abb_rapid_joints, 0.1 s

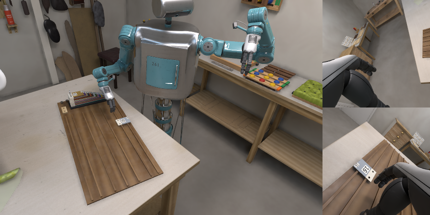R joints -28 13 26 133 54 -82 -49, 249 -297 79, -1 0 -100, 74 67 0, 69, tips 15 5 125, 21 89 125, 4 89 126. L joints 21 88 38 122 98 -106 32, 315 411 510, 0 0 -100, -100 0 0, 96, tips 15 12 123, 21 -106 124, 4 -106 125. Torso joints 382. Base. Camera 1311 241 937, -79 -15 -59, -23 97 5
T_ROB_R: MoveAbsJ [-28.0,13.4,26.1,133.1,53.6,-82.3,-49.5], vmax, fine, tool0;
T_ROB_R: g_MoveTo 68.8;
T_ROB_R: Set_thumb [15.1,4.9,124.5];
T_ROB_R: Set_index [21.2,88.6,125.3];
T_ROB_R: Set_middle [4.4,89.0,125.6];
T_ROB_L: MoveAbsJ [20.8,88.0,38.2,121.6,98.1,-106.0,31.9], vmax, fine, tool0;
T_ROB_L: g_MoveTo 96.0;
T_ROB_L: Set_thumb [15.1,12.0,123.1];
T_ROB_L: Set_index [21.2,-105.7,124.2];
T_ROB_L: Set_middle [4.1,-106.2,125.3];
Set_torso [382.0];
Set_base [0.0,0.0,0.0];

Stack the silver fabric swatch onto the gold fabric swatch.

T_ROB_R: MoveAbsJ [-24.0,12.8,14.2,132.9,43.8,-79.1,-42.7], vmax, fine, tool0;
T_ROB_R: g_MoveTo 69.2;
T_ROB_R: Set_thumb [15.2,4.6,124.5];
T_ROB_R: Set_index [21.2,88.4,125.3];
T_ROB_R: Set_middle [4.4,89.2,125.7];
T_ROB_L: MoveAbsJ [20.9,88.1,38.2,121.5,98.1,-106.0,31.8], vmax, fine, tool0;
